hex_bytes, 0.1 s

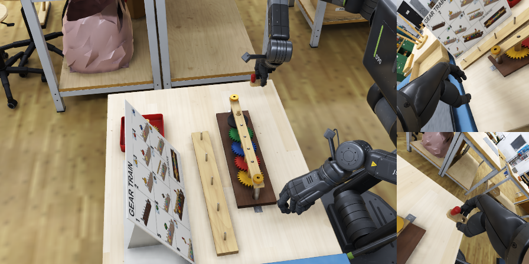R 213 977 1265, 0 100 0, -14 0 99, 18, tips 15 31 124, 23 64 125, 7 64 125, -10 41 58, -21 40 52. L 244 942 683, 1 100 0, 99 -1 13, 38, tips 15 -21 124, 24 -73 125, 6 -73 125, -10 -40 66, -21 -39 60. Base. Camera 1084, -1 70 72, 100 2 0

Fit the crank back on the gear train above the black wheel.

88475678C8008037E3F6A8008008008008008008008008008008008008008008008058077FB8008008009AC800800800800800800800800800800800800800800800800800800
